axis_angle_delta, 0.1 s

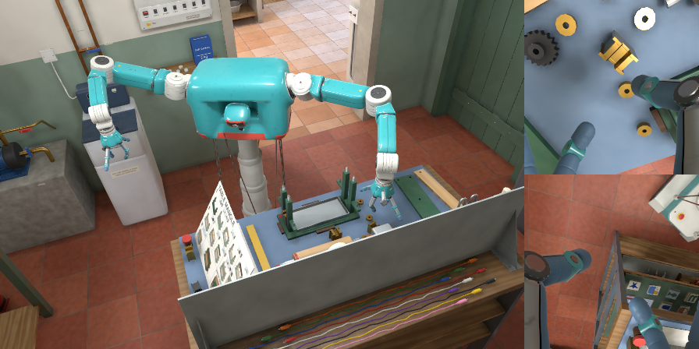R 329 -479 282, -1 0 -100, 9 100 0, 46, tips 0 -29 123, 96 0 109, 0 30 123, -96 0 109. L 442 583 162, 1 0 -100, 67 -75 0, 44, tips 0 29 123, 96 0 109, 0 -29 123, -96 0 108. Base. Camera 1501 369 1292, -72 -15 -67, -13 99 -8

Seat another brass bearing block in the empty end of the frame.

right position: 0.0 0.0 0.0; gripper: 4.7; index: 0.1 0.0 0.0; middle: 0.0 0.0 -0.1; ring: -0.1 0.0 0.0
left position: 0.2 0.2 -1.9; gripper: 4.5; thumb: 0.0 0.0 0.0; index: 0.0 0.0 0.0; middle: 0.0 0.0 0.0; ring: -0.1 0.0 0.0
base: -0.3 0.0 -0.2
